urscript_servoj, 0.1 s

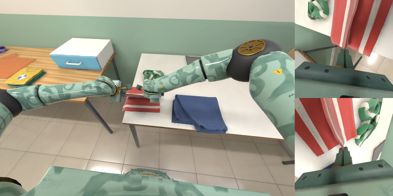R joints 106 -2 -128 88 -140 76 -5, 554 -15 95, 56 -15 -81, 82 2 57, 3. L joints 74 50 -87 113 60 -75 3, 538 197 99, 55 -10 -83, -83 0 -56, 3. Torso joints 314. Base. Head 6 51. Camera 151 8 564, 62 6 -78, 10 -100 0
servoj([1.8451, -0.0262, -2.2411, 1.5391, -2.4412, 1.3193, -0.0817]) # right
rq_move(248) # right
servoj([1.2831, 0.8675, -1.5163, 1.9703, 1.0431, -1.3115, 0.0534]) # left
rq_move(249) # left
set_torso([0.314])
set_base([0.000, 0.000, 0.0000])
set_head([0.0974, 0.8983])

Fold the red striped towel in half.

servoj([1.8441, -0.0281, -2.2440, 1.5438, -2.4488, 1.3229, -0.0734]) # right
rq_move(252) # right
servoj([1.2779, 0.8707, -1.5170, 1.9772, 1.0320, -1.3118, 0.0611]) # left
rq_move(255) # left
